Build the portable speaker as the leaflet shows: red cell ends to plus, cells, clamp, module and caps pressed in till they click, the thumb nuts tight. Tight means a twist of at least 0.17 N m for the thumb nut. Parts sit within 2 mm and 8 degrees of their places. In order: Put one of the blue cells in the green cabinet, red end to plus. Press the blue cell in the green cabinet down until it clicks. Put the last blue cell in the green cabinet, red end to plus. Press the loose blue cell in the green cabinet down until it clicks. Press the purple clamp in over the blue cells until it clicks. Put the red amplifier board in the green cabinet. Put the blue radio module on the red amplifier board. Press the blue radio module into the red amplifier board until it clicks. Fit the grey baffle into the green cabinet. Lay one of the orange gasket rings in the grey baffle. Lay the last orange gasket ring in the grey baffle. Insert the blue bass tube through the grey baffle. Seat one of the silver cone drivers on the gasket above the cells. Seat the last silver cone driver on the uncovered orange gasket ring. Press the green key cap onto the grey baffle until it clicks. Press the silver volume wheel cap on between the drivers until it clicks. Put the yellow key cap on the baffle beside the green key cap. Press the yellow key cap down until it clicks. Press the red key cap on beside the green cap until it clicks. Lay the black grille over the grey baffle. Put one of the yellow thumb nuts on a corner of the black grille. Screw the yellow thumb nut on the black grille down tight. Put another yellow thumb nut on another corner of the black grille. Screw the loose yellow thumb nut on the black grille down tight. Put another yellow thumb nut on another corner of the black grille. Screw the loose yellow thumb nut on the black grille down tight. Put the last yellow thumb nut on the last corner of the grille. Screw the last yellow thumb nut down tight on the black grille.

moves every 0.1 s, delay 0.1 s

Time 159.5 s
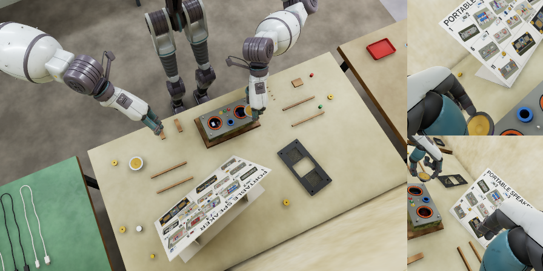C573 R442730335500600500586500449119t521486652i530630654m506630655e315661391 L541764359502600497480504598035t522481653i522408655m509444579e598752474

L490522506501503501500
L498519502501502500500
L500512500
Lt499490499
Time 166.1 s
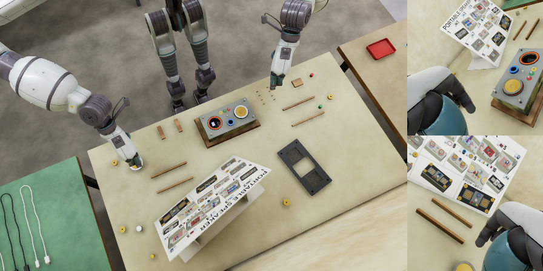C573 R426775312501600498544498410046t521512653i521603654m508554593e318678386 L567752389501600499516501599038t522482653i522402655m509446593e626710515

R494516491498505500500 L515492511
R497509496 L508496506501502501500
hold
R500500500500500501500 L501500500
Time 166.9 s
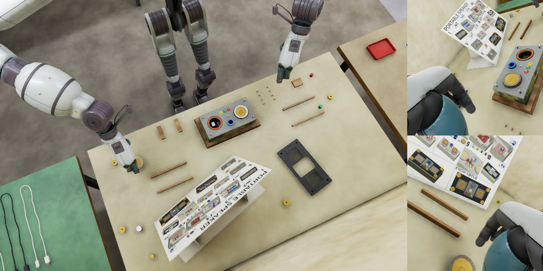C573 R424779310500600496540497409046t521512653i521603654m508554593e319681386 L571750392500600500520500598038t522482653i522402655m509446593e628701520

R501523497
R501522498
R500516500
R500509500
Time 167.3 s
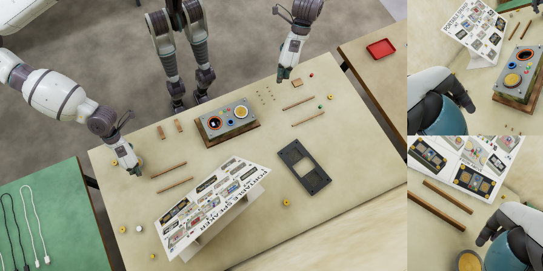C573 R424790309500600497540497409046t521512653i521603654m508554593e321688385 L571750392500600500520500598038t522482653i522402655m509446593e628701520

hold
hold
hold
Rt500504500i500496500
Rt500505500i500494500
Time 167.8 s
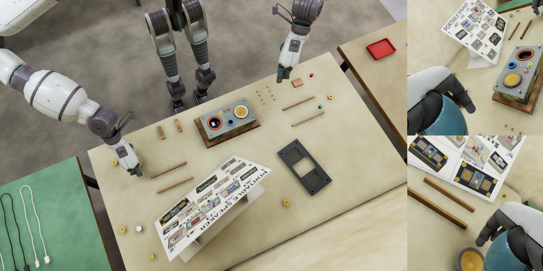C573 R424790308500600497540497409045t522513653i521602654m508554593e321689385 L571750392500600500520500598038t522482653i522402655m509446593e628701520

Rt500505500
Rt500504500i500495500
Rt500504500i500495500
Rt500504500i500495500
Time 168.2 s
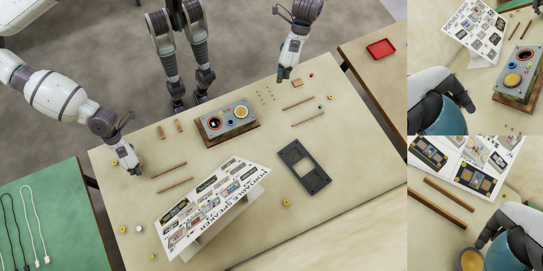C573 R424790308500600497540497409036t522518653i521595654m508554593e321689385 L571750392500600500520500598038t522482653i522402655m509446593e628701520

Rt500504500i501496500
Rt500502500i500498500
Rt500505499i500495499m500500497
Rt501509499i501491499m500499496
Rm500500496
Rt501510499i501490499m500500496
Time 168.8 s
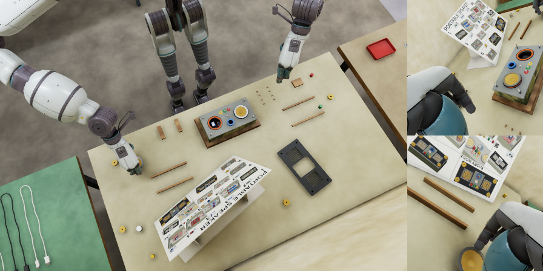C573 R424790308500600497540497409033t522520653i522593654m509554590e321689385 L571750392500600500520500598038t522482653i522402655m509446593e628701520

Rm500500496
Ri501491499m500500496
Rt500510499m500500496
R503499502500499499500
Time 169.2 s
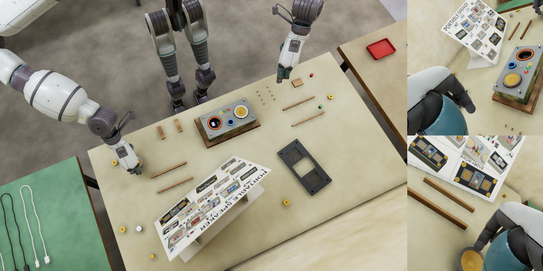C573 R424790308500600497540497409033t522520653i522593654m509554585e321689385 L571750392500600500520500598038t522482653i522402655m509446593e628701520

R508497504m500500496
R517493508500499500500
R528489513500498500500
R537487517500497500500m500501498e509514491
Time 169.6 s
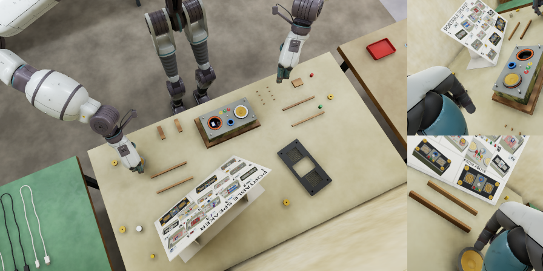C573 R430788311501600497542496409033t521520653i522593654m509554580e322692384 L570750392500600500520500598038t522482653i522402655m509446593e628701520

R542485520500497500500
R545483521500497500500
R546483521500496500500
R546484521501495500500
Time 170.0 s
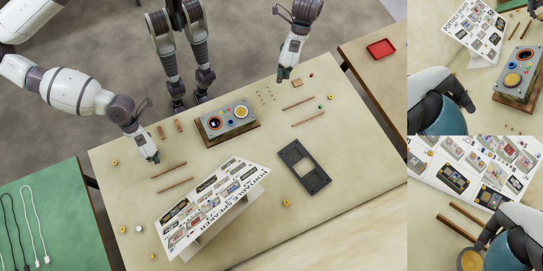C573 R448782320501600496546496411033t521520653i522593654m509555579e329701379 L571750392500600500520500598038t522482653i522402655m509446593e628701520

R546483521501495501500
R547483522500496500500e528528482
R547483522500496500500
R546483521500495500500
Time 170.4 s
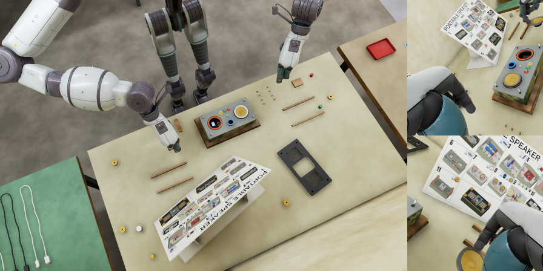C573 R468775330502600497551497414033t521520653i522593654m509555579e341714372 L570750392500600500520500598038t522482653i522402655m509446593e628701520

R546483522500495500500
R546484521500496500500
R546484522501496500500e544524480
R546485521501496500500e547521480
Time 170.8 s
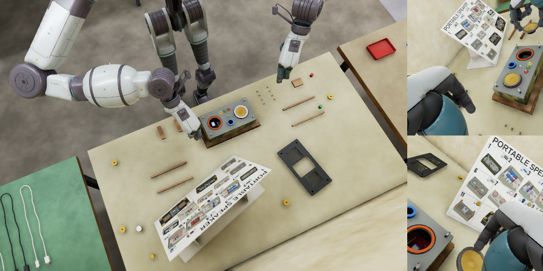C573 R487768340502600497557497418033t521520653i522593654m509555579e358726365 L570750392500600500520500598038t522482653i522402655m509446593e628701520

R546488521500496500500e549522482
R538499518500496500500e541521490 L500501500
R525513511500497500500e524516499
R511519505e509510504
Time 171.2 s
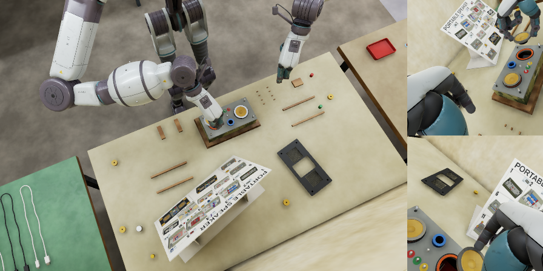C573 R505765348501600498561497421033t522520653i522593654m509555579e375734360 L571750392500600500520500598038t522482653i522402655m509446593e628701520

R503518502500499500500
R500512501
hold
hold
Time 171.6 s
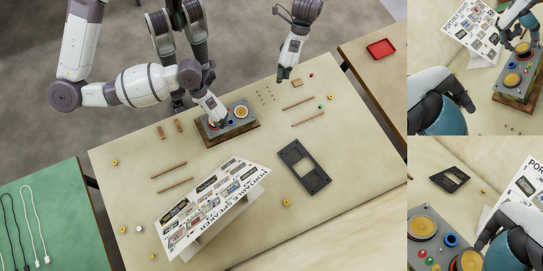C573 R506772349501600498562498422033t521520653i522593654m509555579e375736362 L570750392500600500520500598038t522482653i522402655m509446593e628701520

hold
R499501500500500499500
R499503500
R499505500499500499500
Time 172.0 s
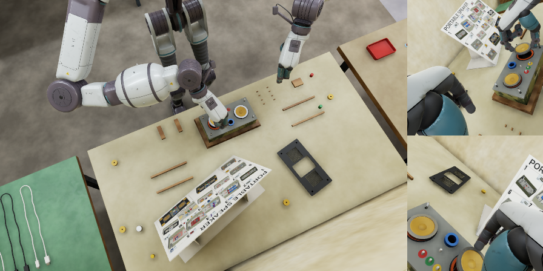C573 R506772349502600498562497422033t521520653i522593654m509555579e375736362 L571750392500600500520500598038t522482653i522402655m509446593e628701520

R499505500
R499505500
R500504500
R500505500
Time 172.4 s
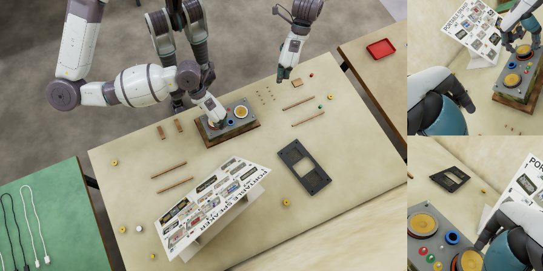C573 R506774349503600497562496422033t521520653i522593654m509555579e374737363 L570750392500600500520500598038t522482653i522402655m509446593e628701520

R500506500
R500506500
R500505500
R500504500
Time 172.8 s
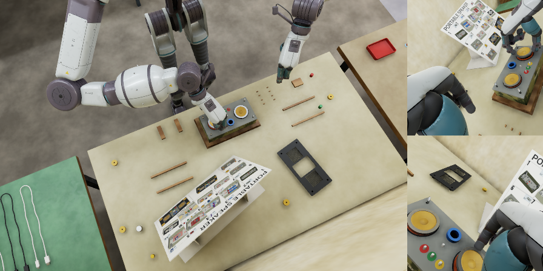C573 R506777349503600497562496422033t521520653i522593654m509555579e374738364 L571750392500600500520500598038t522482653i522402655m509446593e628701520

R500503500
hold
R500502500
hold
R500500500
hold
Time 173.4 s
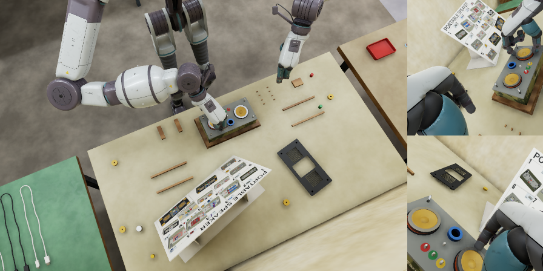C573 R506778349502600498562497422033t521520653i522593655m509555579e374738364 L570750392500600500520500598038t522482653i522402655m509446593e628701520

hold
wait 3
Rt501507499i501493499
Rt500502500i500498500
Rt500499500i500501500
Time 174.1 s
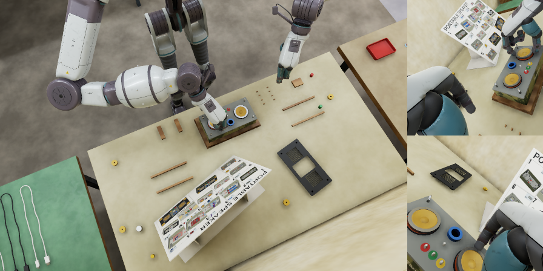C573 R506778349503600497562496422034t521520653i522593655m509555579e374738365 L571750392500600500520500598038t522482653i522402655m509446593e628701520

hold
Rt500499500
Rt500499500i500501500
Rt500497500i500502500
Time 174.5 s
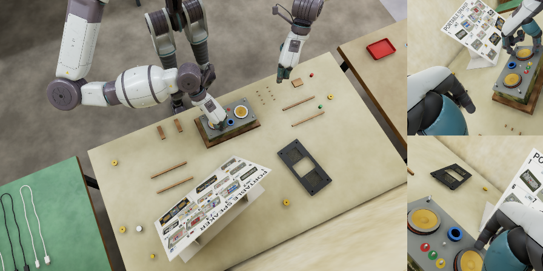C573 R506778349503600497562496422036t521519653i521595655m509555579e374738365 L571750392500600500520500598038t522482653i522402655m509446593e628701520

Rt500496500
R500500500
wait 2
R500499500t501500500
Rt500501500
